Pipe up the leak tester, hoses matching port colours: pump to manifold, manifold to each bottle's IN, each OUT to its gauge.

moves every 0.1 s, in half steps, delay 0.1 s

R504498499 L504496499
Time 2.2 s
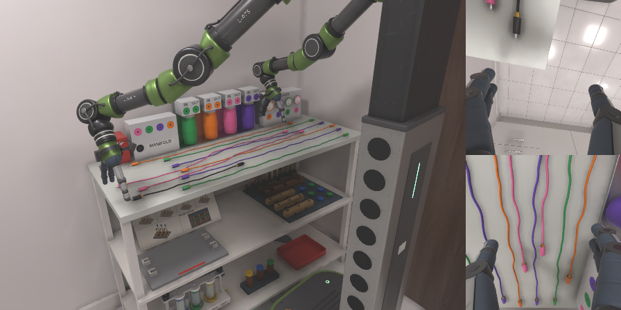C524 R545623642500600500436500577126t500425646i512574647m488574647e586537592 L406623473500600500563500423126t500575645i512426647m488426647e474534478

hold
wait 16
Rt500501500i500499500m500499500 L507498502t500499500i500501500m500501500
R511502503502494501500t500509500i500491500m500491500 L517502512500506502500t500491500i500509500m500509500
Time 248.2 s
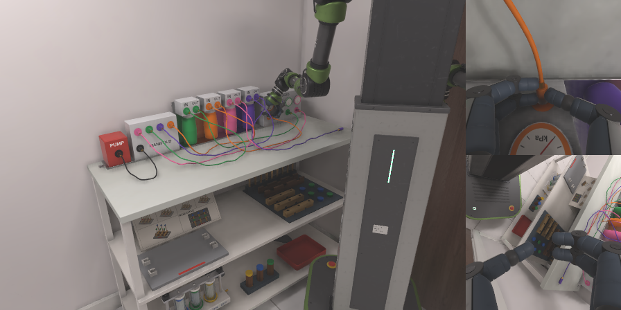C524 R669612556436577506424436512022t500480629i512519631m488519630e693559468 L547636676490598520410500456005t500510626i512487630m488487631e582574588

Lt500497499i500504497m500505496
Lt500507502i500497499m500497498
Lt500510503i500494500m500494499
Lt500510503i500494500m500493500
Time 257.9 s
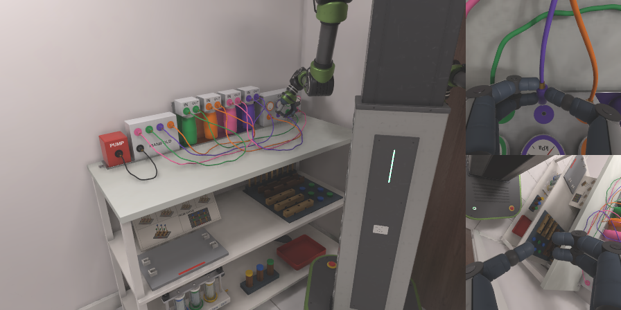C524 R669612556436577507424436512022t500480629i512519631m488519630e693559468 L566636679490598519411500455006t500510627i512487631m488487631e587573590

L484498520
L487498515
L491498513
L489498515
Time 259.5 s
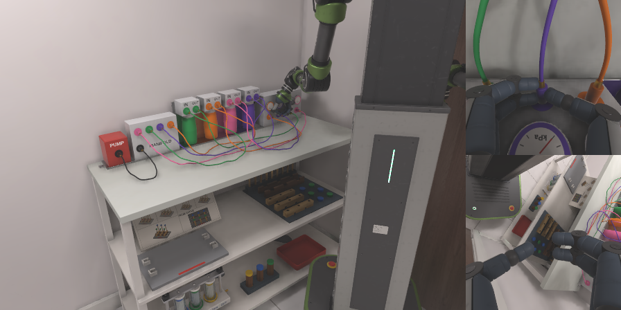C524 R669612556436577506424436512022t500480629i512519631m488519630e693559468 L561636685490598519411500454005t500509626i512487631m488487631e585570596

Lt500491495i500511494m500512493
Lt500490495
Lt500489493i500512493m500513492
L503498495t500488493
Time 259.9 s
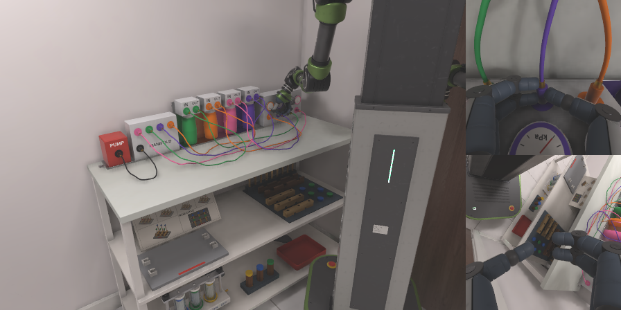C524 R669612556436577506424436512022t500480629i512519631m488519630e693559468 L561636685490598519411500454005t500509627i512487631m488487631e585570597

Lt500493496i500508495m500509495
Lt500503500i500500497m500501497
Lt500509502i500495499m500495499
Lt500510503i500494500m500494499
Lt500510503i500494501m500493501
Lt500504502i500497501m500497501
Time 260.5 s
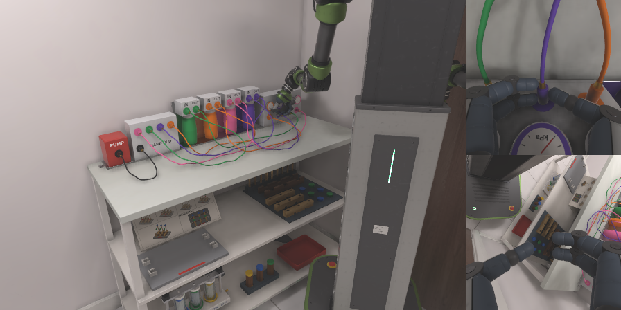C524 R669612556436577507424436512022t500480629i512519631m488519630e693559468 L562636685490598519411500454018t500518629i512483630m488483630e586570596

Lt500501500m500499500
L500496498
L504484491
L510468483500502502500
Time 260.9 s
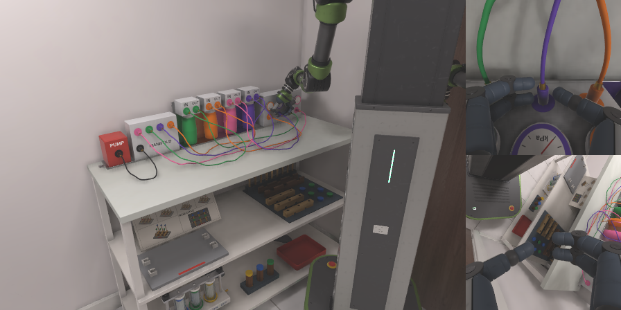C524 R669612556436577506424436512022t500480629i512519631m488519630e693559468 L562636685490598519411500454022t500520629i512481631m488481631e586571596

L523448468500506502500
L534432453499512502500
L545428433499518502500
L552428419499526502500
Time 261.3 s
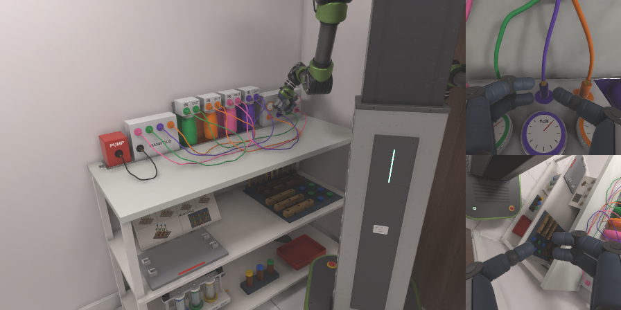C524 R669612556436577506424436512022t500480629i512519631m488519630e693559468 L566627679490598519409499458022t500520629i512481631m488481630e587574587

L558434409500532500500
L559438405500538498500
L557440404499540496500
L555440404499542496500
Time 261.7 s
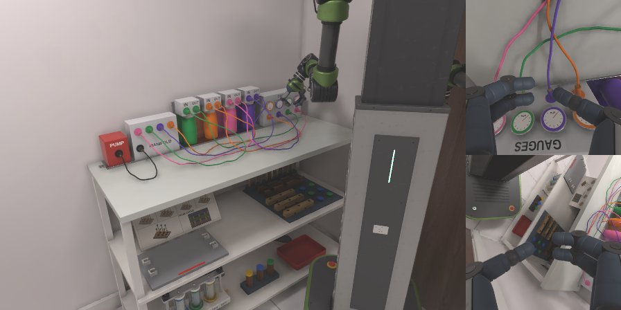C524 R669612556436577506424436512022t500480629i512519631m488519630e693559468 L576615663494598521403499477022t500520629i512481631m488481630e588578569

L553446413500538498500
L548454426500532500500
L538468445500524500500
L526480463500516500500
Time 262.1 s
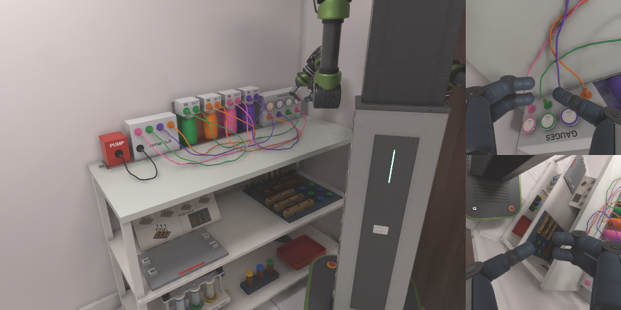C524 R669612556436577507424436512022t500480629i512519631m488519630e693559468 L585606649499598522400500499022t500520629i512481631m488481630e586578556

L514490480
hold
hold
hold
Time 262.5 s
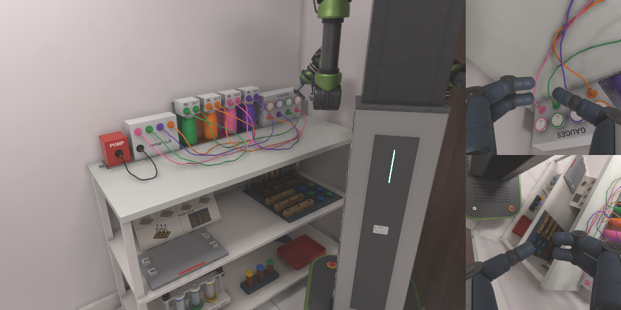C524 R669612556436577507424436512022t500480629i512519631m488519630e693559468 L588604645500598522400500504022t500520629i512481631m488481630e586578554

hold
hold
hold
hold
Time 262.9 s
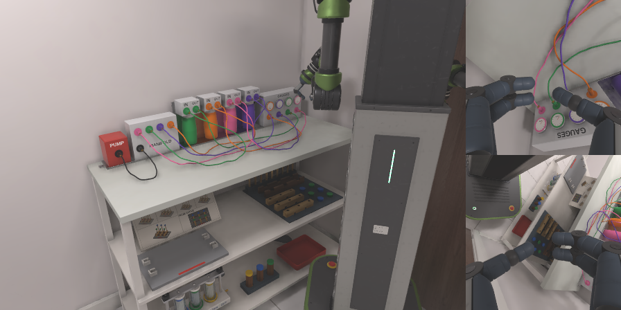C524 R669612556436577507424436512022t500480629i512519631m488519630e693559468 L588604645501598522400500504022t500520629i512481631m488481630e586578554

hold
hold
hold
hold
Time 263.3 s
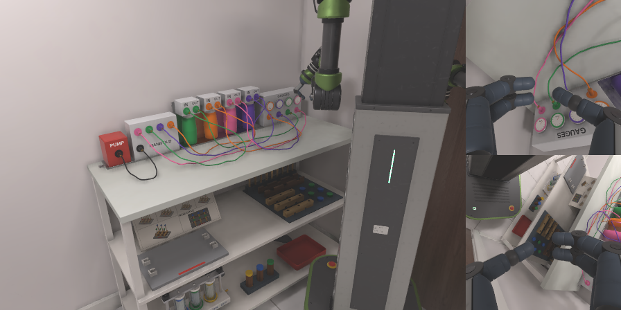C524 R669612556436577507424436512022t500480629i512519631m488519630e693559468 L588604645501598522400500504022t500520629i512481631m488481630e586578554

done
